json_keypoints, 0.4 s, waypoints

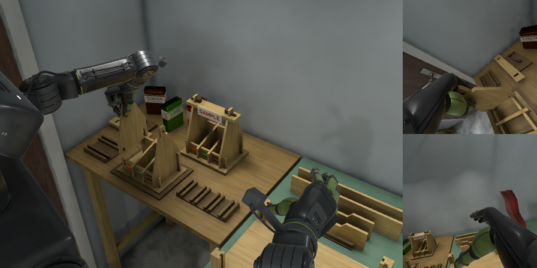R 475 -208 446, 36 76 -55, 92 -18 35, 96, tips 15 -12 123, 21 106 124, 4 106 125, -13 107 122, -28 104 102. L 499 522 235, -13 -3 -99, 30 -95 -1, 2, tips 15 -38 125, 24 -55 126, 5 -56 125, -10 -43 55, -22 -42 51. Base. Camera 5 -589 1027, 47 65 -60, 79 -61 -4
{"right": {"points": [431.5, -299.1, 511.3, 421.4, -197.8, 425.3, 527.9, -219.1, 465.9], "thumb": [14.9, -11.9, 123.1], "index": [21.1, 105.6, 124.2], "middle": [3.9, 106.2, 125.3], "ring": [-12.5, 106.7, 121.6], "little": [-28.1, 104.4, 102.2]}, "left": {"points": [515.5, 526.1, 354.3, 502.7, 511.7, 235.3, 496.0, 533.0, 235.6], "thumb": [15.2, -38.1, 124.9], "index": [24.5, -54.9, 126.1], "middle": [5.4, -56.0, 125.1], "ring": [-9.8, -43.2, 55.5], "little": [-21.9, -41.7, 50.6]}, "base": [0.0, 0.0, 0.000]}

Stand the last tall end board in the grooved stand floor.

{"right": {"points": [431.3, -299.2, 511.3, 421.2, -197.8, 425.3, 527.7, -219.1, 466.0]}, "left": {"points": [515.7, 526.4, 329.2, 502.8, 513.2, 210.2, 496.8, 532.3, 210.4], "thumb": [20.8, -63.3, 114.7], "index": [21.0, -41.7, 120.8], "middle": [5.8, -45.9, 119.5], "ring": [-9.9, -43.4, 55.2], "little": [-21.5, -41.7, 50.7]}}
